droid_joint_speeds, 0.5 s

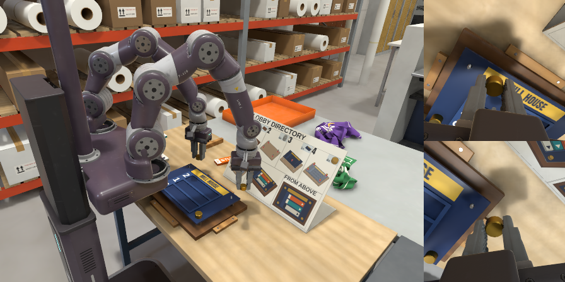R joints 25 11 36 109 0 24 -75, 343 -321 118, 0 0 -100, 77 -64 0, 24. L joints -42 23 29 96 0 32 65, 344 -69 118, 0 -1 -100, 39 -92 1, 24. Torso joints 732. Base. Camera -271 -854 714, 58 67 -47, 76 -65 2

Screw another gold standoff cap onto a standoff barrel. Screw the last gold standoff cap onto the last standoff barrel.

[0.00, 0.00, 0.00, 0.00, 0.00, 0.00, 0.00, 1.00, 0.00, 0.00, 0.00, 0.00, 0.00, 0.00, 0.00, 0.99, 0.000, -0.030, 0.088, -0.001]
